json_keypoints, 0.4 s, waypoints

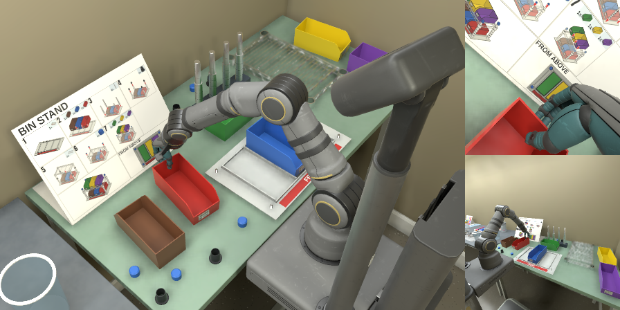R 560 83 61, -16 2 -99, 98 -12 -16, 16, tips 12 25 105, 18 54 105, 4 53 105. Base. Camera -201 671 1146, 44 -51 -74, -75 -66 1
{"arm": {"points": [579.1, 80.6, 179.1, 542.3, 85.0, 63.5, 577.9, 80.5, 57.7], "thumb": [12.2, 24.7, 104.9], "index": [17.7, 54.0, 105.0], "middle": [3.5, 53.4, 105.2]}, "base": [0.0, 0.0, 0.000]}

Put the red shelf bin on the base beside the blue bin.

{"arm": {"points": [579.1, 80.5, 179.1, 548.2, 84.1, 62.6, 572.2, 81.1, 58.7], "thumb": [12.2, 31.7, 104.0], "index": [17.7, 49.9, 105.0], "middle": [3.5, 47.2, 105.3]}, "base": [0.1, 0.0, 0.000]}
